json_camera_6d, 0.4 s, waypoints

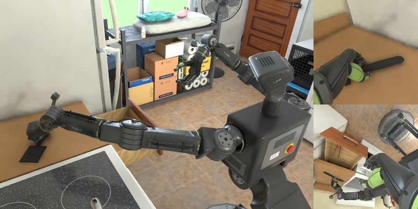R 99 -139 1251, -87 40 -31, 23 86 47, 45, tips 15 17 124, 21 77 125, 4 77 125, -12 78 122, -27 80 109. L -478 126 1115, -3 48 88, 100 -1 4, 12, tips 16 -29 124, 16 -68 125, 6 -44 66, -10 -40 59, -21 -40 53. Camera 908, 1 -84 -54
{"right": {"position": [0.099, -0.139, 1.251], "rotation": [-0.446, -0.335, 0.830, 0.226, 0.855, 0.466], "gripper": 0.045, "thumb": [0.015, 0.017, 0.124], "index": [0.021, 0.077, 0.125], "middle": [0.004, 0.077, 0.125], "ring": [-0.012, 0.078, 0.122], "little": [-0.027, 0.080, 0.109]}, "left": {"position": [-0.478, 0.126, 1.115], "rotation": [-0.027, -0.876, 0.481, 0.999, -0.011, 0.036], "gripper": 0.012, "thumb": [0.016, -0.029, 0.124], "index": [0.016, -0.068, 0.125], "middle": [0.006, -0.044, 0.066], "ring": [-0.010, -0.040, 0.059], "little": [-0.021, -0.040, 0.053]}}

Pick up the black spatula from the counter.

{"right": {"position": [0.099, -0.139, 1.250], "rotation": [-0.446, -0.334, 0.830, 0.226, 0.855, 0.466], "gripper": 0.045, "thumb": [0.015, 0.017, 0.124], "index": [0.021, 0.078, 0.125], "middle": [0.004, 0.077, 0.125], "ring": [-0.012, 0.078, 0.122], "little": [-0.027, 0.080, 0.109]}, "left": {"position": [-0.462, 0.100, 1.095], "rotation": [-0.028, -0.876, 0.481, 0.999, -0.012, 0.037], "gripper": 0.000, "thumb": [0.016, -0.034, 0.122], "index": [0.016, -0.062, 0.124], "middle": [0.006, -0.045, 0.064], "ring": [-0.011, -0.043, 0.057], "little": [-0.021, -0.041, 0.052]}}
